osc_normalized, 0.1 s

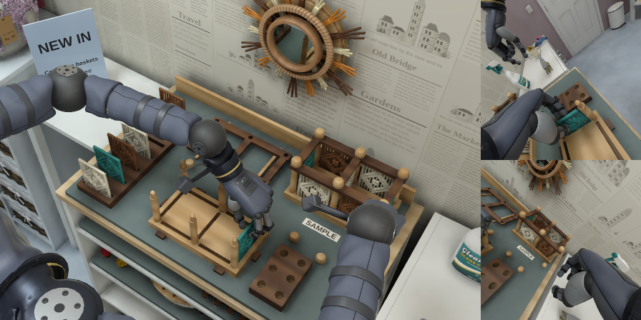R 568 -397 1017, 1 0 -100, 96 26 1, 9, tips 15 30 124, 15 64 125, 6 44 74, -10 40 66, -21 39 59. L 499 -179 915, 0 -3 -100, -15 99 -3, 16, tips 15 -31 125, 24 -62 125, 6 -63 126, -10 -42 57, -22 -41 51. Base. Camera -23 -618 1931, 48 43 -76, 68 -74 1

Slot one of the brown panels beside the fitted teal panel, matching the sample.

[0.000, 0.000, 0.000, 0.000, 0.000, 0.000, 0.81, 0.000, 0.000, 0.000, 0.000, 0.000, 0.000, 0.000, 0.000, 0.000, 0.000, 0.000, 0.000, 0.000, 0.000, 0.000, 0.001, 0.017, 0.061, 0.000, 0.000, 0.021, 0.57, 0.000, 0.000, 0.000, 0.000, 0.000, 0.000, 0.000, 0.000, 0.000, 0.000, 0.003, 0.012, 0.000, 0.000, 0.000, 0.000, 0.000, 0.000]
